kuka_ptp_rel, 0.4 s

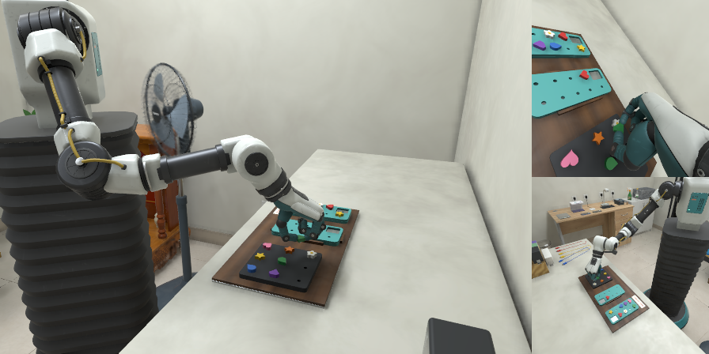R joints 11 39 88 36 -62 3, 494 -472 52, 0 0 -100, 100 -8 0, 5, tips 18 32 106, 19 60 108, 7 44 64, -10 41 57, -21 41 52. Torso joints 438. Base. Camera 244 -1144 452, 23 91 -33, 97 -25 0

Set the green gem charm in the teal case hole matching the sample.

PTP_REL {A1 2.94, A2 -17.33, A3 3.09, A4 -34.58, A5 -12.86, A6 30.05}
GRIP(0.0)
SET_middle({middle_x 0.0, middle_y 0.5, middle_z -1.0})
SET_ring({ring_x -0.5, ring_y 0.9, ring_z -1.1})
